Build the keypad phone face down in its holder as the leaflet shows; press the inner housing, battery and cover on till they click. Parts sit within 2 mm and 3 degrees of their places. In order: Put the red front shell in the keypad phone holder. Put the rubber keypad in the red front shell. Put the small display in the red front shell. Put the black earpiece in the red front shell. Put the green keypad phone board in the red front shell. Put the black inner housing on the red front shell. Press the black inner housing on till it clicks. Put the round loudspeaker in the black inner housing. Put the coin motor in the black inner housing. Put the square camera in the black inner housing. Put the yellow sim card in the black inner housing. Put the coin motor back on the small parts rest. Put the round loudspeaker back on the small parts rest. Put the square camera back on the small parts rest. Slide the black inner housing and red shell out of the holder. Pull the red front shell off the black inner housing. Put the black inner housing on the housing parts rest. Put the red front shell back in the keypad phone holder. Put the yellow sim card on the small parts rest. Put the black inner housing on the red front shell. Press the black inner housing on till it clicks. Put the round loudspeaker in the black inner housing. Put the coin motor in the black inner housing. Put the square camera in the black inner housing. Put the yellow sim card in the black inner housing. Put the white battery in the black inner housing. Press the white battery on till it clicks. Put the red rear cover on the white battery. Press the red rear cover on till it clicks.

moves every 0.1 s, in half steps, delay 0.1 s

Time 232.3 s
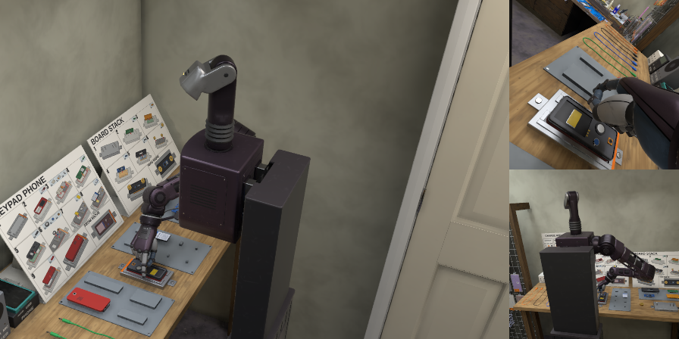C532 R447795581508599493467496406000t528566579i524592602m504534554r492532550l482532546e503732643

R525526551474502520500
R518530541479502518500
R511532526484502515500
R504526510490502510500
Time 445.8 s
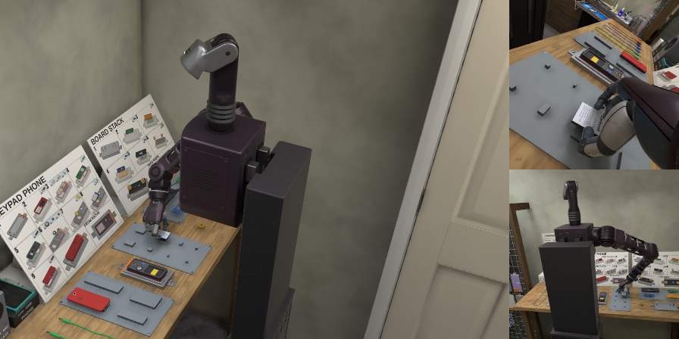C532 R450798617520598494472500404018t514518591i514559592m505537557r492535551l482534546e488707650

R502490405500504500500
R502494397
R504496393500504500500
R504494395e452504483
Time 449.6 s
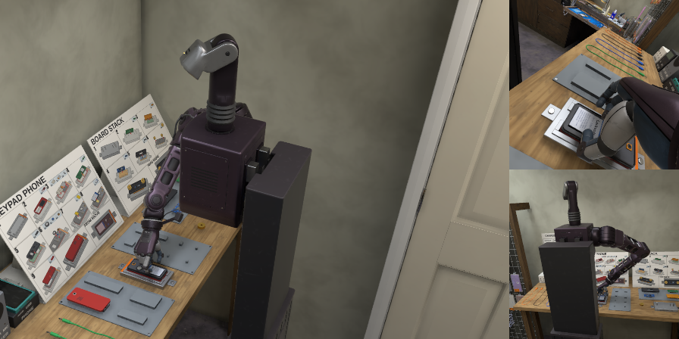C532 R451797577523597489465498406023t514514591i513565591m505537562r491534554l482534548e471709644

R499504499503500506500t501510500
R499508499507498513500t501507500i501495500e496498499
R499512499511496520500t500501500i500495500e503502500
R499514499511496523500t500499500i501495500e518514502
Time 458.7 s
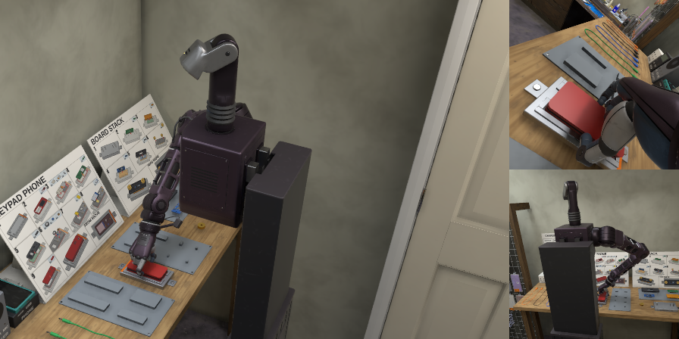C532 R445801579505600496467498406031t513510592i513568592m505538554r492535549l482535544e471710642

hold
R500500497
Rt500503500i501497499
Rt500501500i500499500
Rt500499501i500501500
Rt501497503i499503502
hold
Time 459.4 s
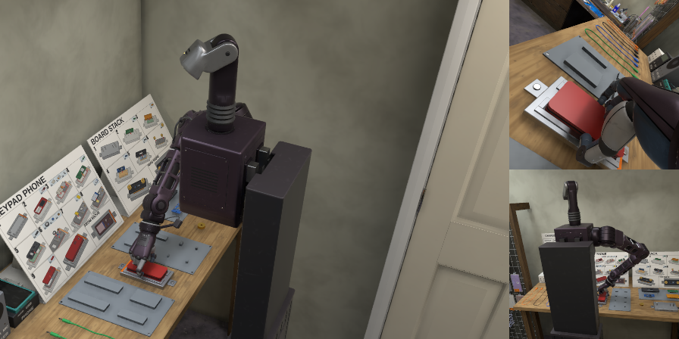C532 R445801579505600497467498406034t514507594i512571593m505538554r492535549l482535544e471710642

Rt500499502i500501501
Rt499500499i500501501m500499504r500500502l500499502
Rt499500499m500500505l500498503
Rm500500505r500499505l500499502
Rm500500504l500500501
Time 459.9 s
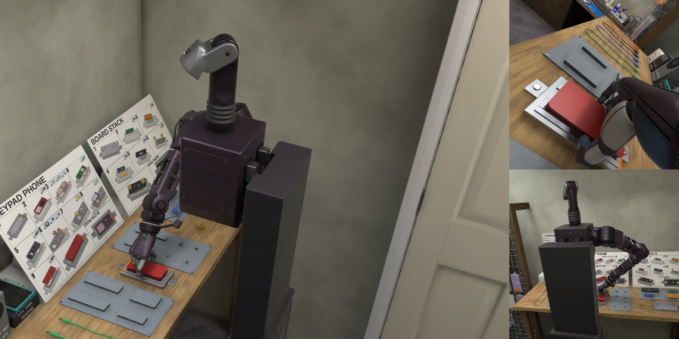C532 R445801579505600496467498406035t513507594i512572594m505537558r492535551l482533546e471710642

Rm500499503r500499504l501500501
R500498497
R500486497m500500501l500500501
R501476499l500500501
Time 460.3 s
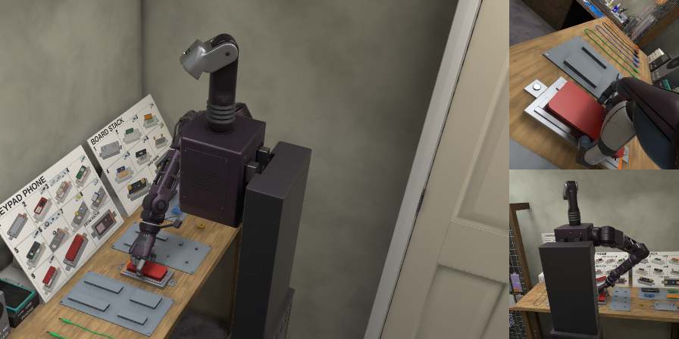C532 R445800579505600496467498406035t513507594i512572594m505536562r492534555l482533548e472710643

R501482499l500500501
Rl500500501
Rl500500502
hold
Rt500503498i501494497
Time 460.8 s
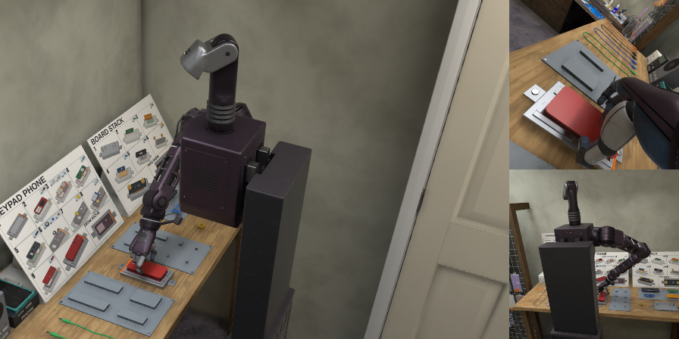C532 R445798579505600497467498406035t513507594i512572594m505537562r492534555l482533549e473709644

Rt501511497i502488497
Ri501492499
R499502499500500497500t500507498i500496498m500500499r500500499l500500499
R499504499i500497500m500500501r499500500l501500500
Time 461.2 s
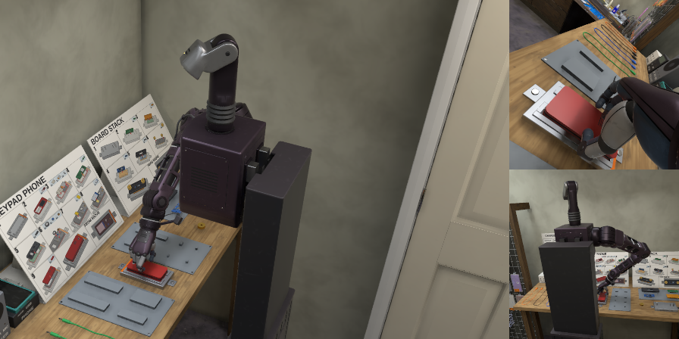C532 R445798579506600496467498406021t514516591i514563592m505537562r492534555l482533550e473709644

R500506497501500496500m500500501
R501506499t501500500r500500501
Rt501502500i501495499m500500499r500501500
Rt501512496i502487494m500500497r500500498l500500498
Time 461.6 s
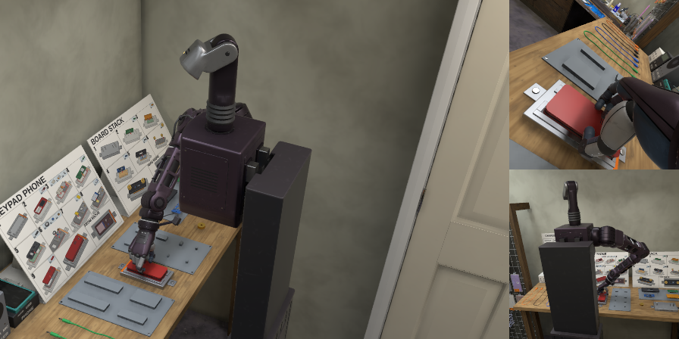C532 R445799579508600497467500406017t514518590i514560592m505537563r491533556l482533550e471709643

Rt500501500i500501500m499500500r500501500l499500500
Rm500500501r500500501l500500501
Rr500500501
R500506497
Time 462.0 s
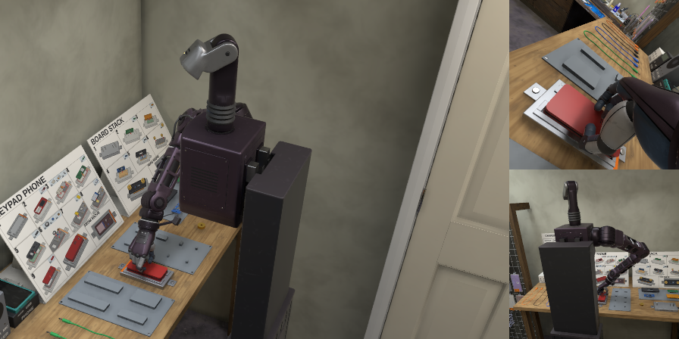C532 R444799579508600497467500406015t514520590i514559591m505537562r492534556l482533550e471709643

R500512497
R501514499
R503514497
R503514497t500499502
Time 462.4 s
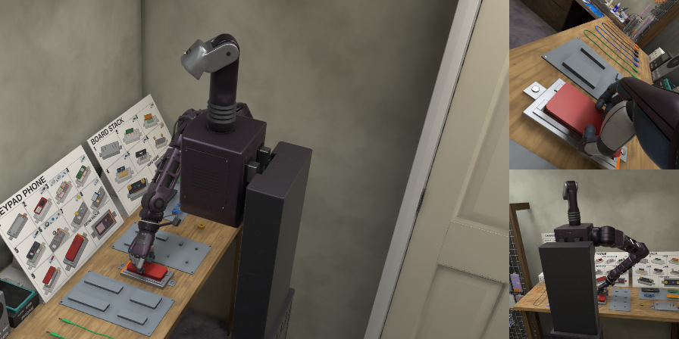C532 R444800579507600497467499406016t514520589i514559590m505537562r492534556l482533550e470709643

Ri499501503
hold
hold
R501496499t499488503i498514504
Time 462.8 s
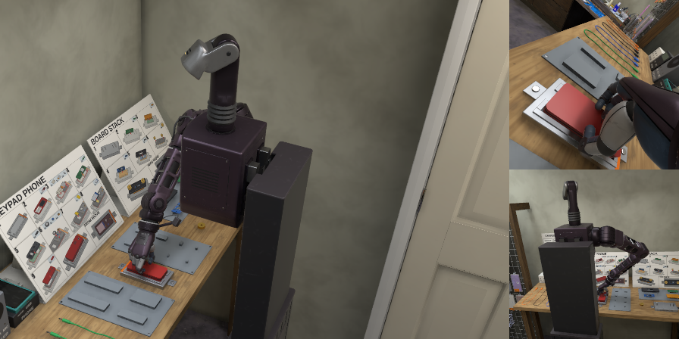C532 R444800579507600497467500406016t514519589i514559590m505537562r492534556l482533550e470710642

R504478499t498480508i498521508
R507450501t498478507i498523507
R514424506t500492504i500509503
R524412510t501501500i501498500
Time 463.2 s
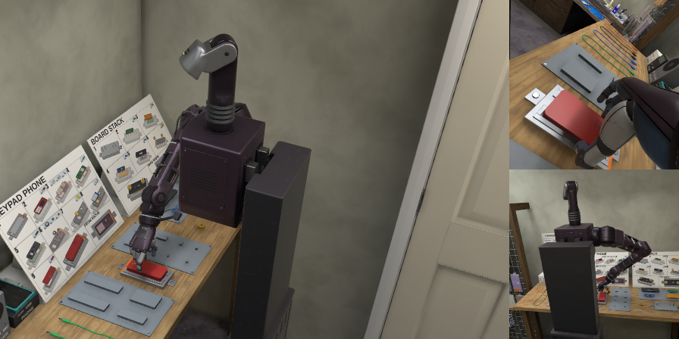C532 R446790580508600497467500406048t512498598i512582599m505537562r492534556l482533550e475705647

R530414513i501494500
R525428512t500503500i500496500
R518450507
R508474503
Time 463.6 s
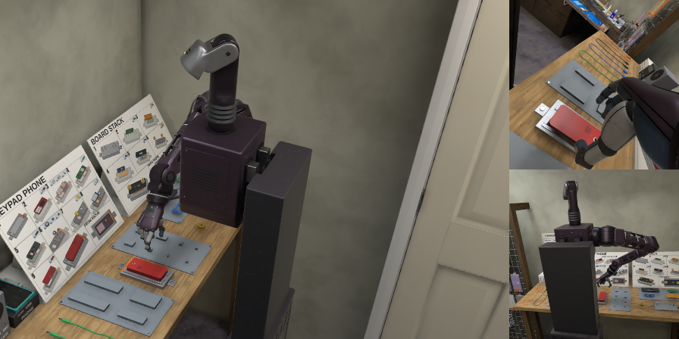C532 R451775583507600497467500406041t513503598i512576599m505537562r492534556l482533550e483696654

hold
R500500497
hold
hold
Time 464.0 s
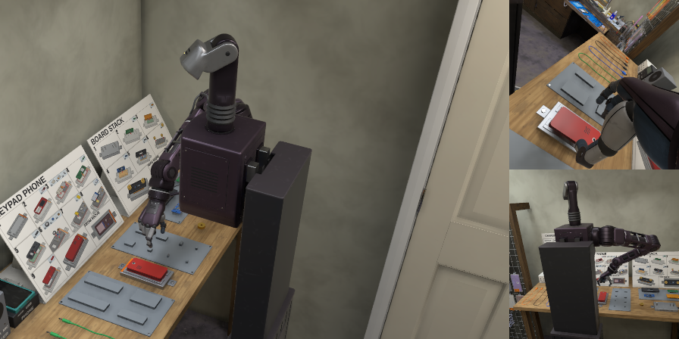C532 R451774584508600497467500406040t513503598i512576599m505537562r492534556l482533550e484695654

hold
hold
hold
hold
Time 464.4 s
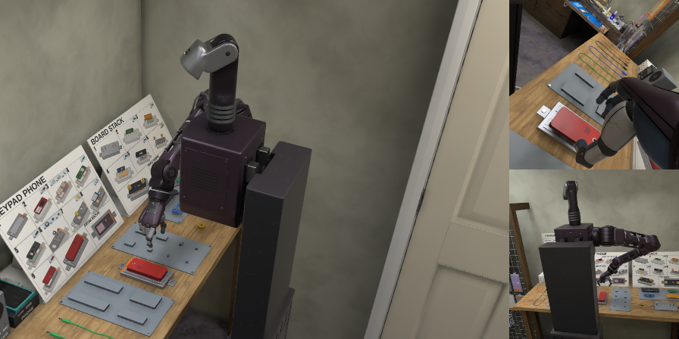C532 R451774584508600497467500406040t513503598i512576599m505537562r492534556l482533550e484695654

hold
hold
hold
hold
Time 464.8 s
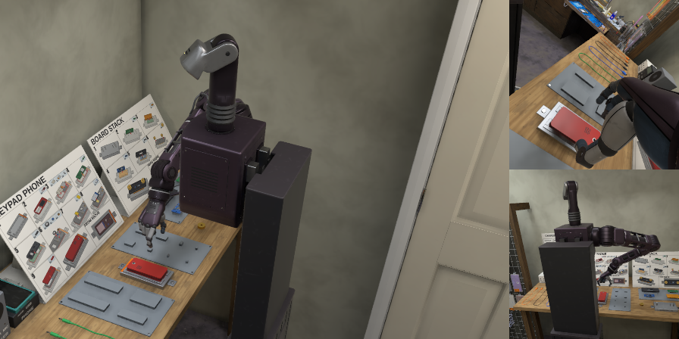C532 R451774584508600497467500406040t513503598i512576599m505537562r492534556l482533550e484695654

done
